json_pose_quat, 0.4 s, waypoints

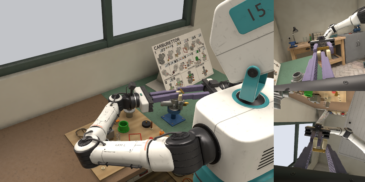R 426 -44 238, 23 97 6, -97 23 0, 41. L 446 -20 230, -22 -98 0, -98 22 0, 12. Base. Camera -362 609 914, 73 -40 -55, -48 -88 1
{"right": {"position": [0.426, -0.044, 0.238], "rotation": [0.571, -0.426, 0.539, 0.450], "gripper": 0.041}, "left": {"position": [0.446, -0.020, 0.230], "rotation": [0.552, 0.443, -0.552, 0.441], "gripper": 0.012}, "base": [0.000, 0.000, 0.000]}

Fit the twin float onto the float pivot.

{"right": {"position": [0.425, -0.046, 0.238], "gripper": 0.035}, "left": {"position": [0.446, -0.021, 0.230], "gripper": 0.008}, "base": [0.000, 0.000, -0.122]}
